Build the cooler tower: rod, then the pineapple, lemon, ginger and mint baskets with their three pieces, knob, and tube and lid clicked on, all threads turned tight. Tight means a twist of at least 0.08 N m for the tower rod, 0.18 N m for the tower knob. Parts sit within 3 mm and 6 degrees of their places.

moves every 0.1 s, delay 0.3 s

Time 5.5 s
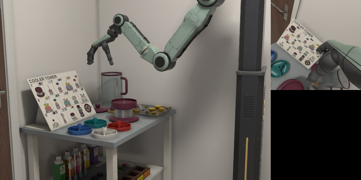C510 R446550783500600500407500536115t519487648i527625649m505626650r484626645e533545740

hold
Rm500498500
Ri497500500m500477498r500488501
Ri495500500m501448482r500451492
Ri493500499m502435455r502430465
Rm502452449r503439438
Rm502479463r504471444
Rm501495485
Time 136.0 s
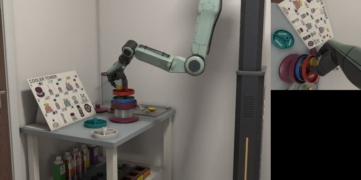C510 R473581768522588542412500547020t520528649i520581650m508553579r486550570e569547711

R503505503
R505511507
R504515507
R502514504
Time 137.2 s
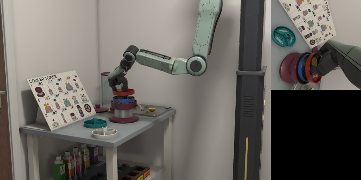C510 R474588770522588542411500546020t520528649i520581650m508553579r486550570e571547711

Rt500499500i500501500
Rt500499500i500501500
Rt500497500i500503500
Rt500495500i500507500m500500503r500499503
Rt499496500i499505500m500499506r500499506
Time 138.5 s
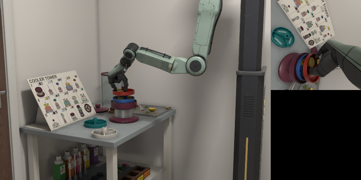C510 R474583770522588542411500546029t519523649i519589651m508552588r487548579e571547711

R545501502493507504500
R542508523493508504500
R534512535493508504500
R527513540493507504500
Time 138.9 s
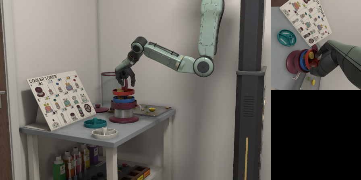C510 R486577762520592534414500552029t519523649i519589651m508552589r486548580e582548707

R523514542494507505500
R522515543494508506500
R522517545494509506500
R521519546494509506500
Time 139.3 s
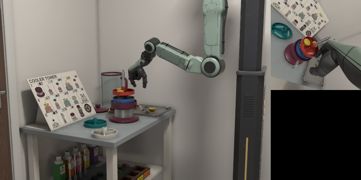C510 R502582776517596521421501561029t519523649i519589651m508552589r486548580e589548704

R520521546495508506500
R520523546495508506500
R520525544495508507500
R519527543496508507500
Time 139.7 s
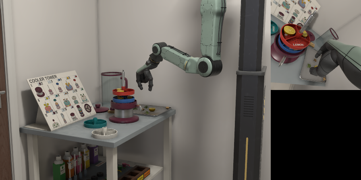C510 R511590795510599509429501571029t519523649i519589651m508552589r486548580e584548707

R519529541496507506500
R518531539497506505500
R515530533498506505500
R511526524498504504500
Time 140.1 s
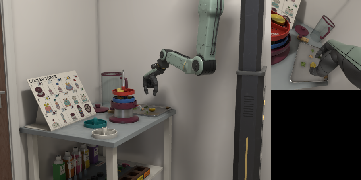C510 R519601815499600499438500579029t519523649i519589651m508552589r486548580e580548717

R506517513499502502500
R502508504
R500502500
hold
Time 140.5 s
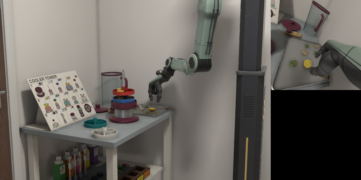C510 R526614829491599494445500583029t519523649i519589651m508552589r486548580e578545729

hold
hold
R492511495t500499500i500501499
R485521490t500497500i500503499
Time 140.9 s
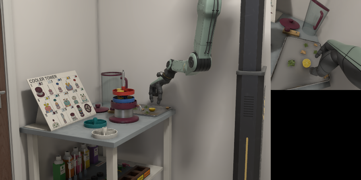C510 R526616830491599494445500584029t519523649i519589651m508552589r486548580e578545730

R488524491
R495521496i500502500
R499512499
R500503500
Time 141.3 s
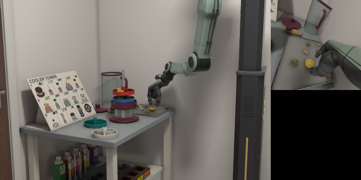C510 R523620828491599494445500584030t519522649i520590650m508552589r486548580e577545730

hold
hold
hold
hold
